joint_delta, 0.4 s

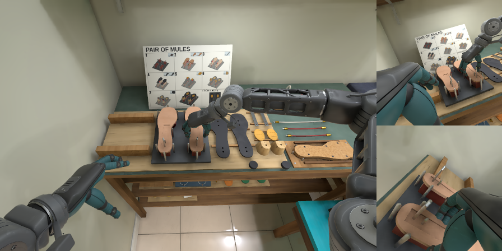R joints 59 89 -71 113 96 -42 -23, 477 -383 959, 5 -3 -100, 76 65 1, 49, tips 15 15 124, 24 80 125, 6 79 125, -11 43 56. L joints 36 7 -28 120 50 -93 19, 437 -51 1107, -14 -39 -91, -70 69 -18, 96, tips 15 12 123, 21 -106 124, 4 -106 125, -13 -107 122. Torso joints 362. Head -46 50. Camera 213 -56 1522, 44 -46 -77, -72 -69 0

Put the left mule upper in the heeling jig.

R500500500500499501501518t500486499i500511500m500511500r500499502 E501500
